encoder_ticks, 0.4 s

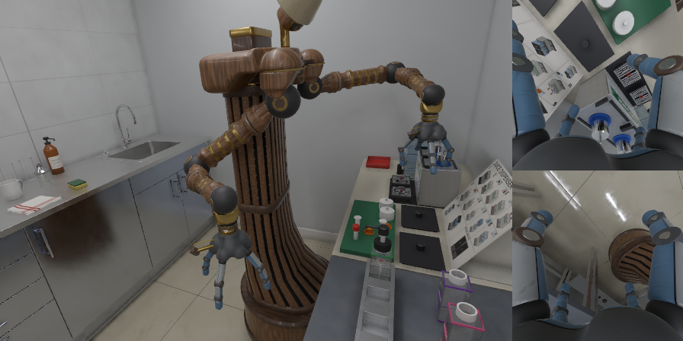R joints -6 -58 71 130 54 -97 -131, 3 -617 56, 0 0 -100, 0 100 0, 195, tips 0 -110 179, 109 0 179, 0 109 179, -109 0 179. L joints 33 94 -99 112 -90 81 -97, 602 59 236, 1 1 -100, -100 -8 -1, 135, tips 0 81 179, 146 0 158, 0 -73 179, -146 0 157. Torso joints 361. Base. Camera 383 -1243 695, -37 86 -36, 93 36 -9
1979,1388,2858,3523,2663,940,554,195,0,-110,179,109,0,179,0,109,179,-109,0,179,2422,3121,927,3322,1026,2966,948,135,0,81,179,146,0,158,0,-73,179,-146,0,157,361,0,0,2048

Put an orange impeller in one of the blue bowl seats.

1979,1388,2859,3523,2664,939,554,195,0,-110,179,109,0,179,0,109,179,-109,0,179,2357,3101,913,3357,996,2958,854,106,0,68,179,146,0,158,0,-55,179,-146,0,157,361,0,0,2048
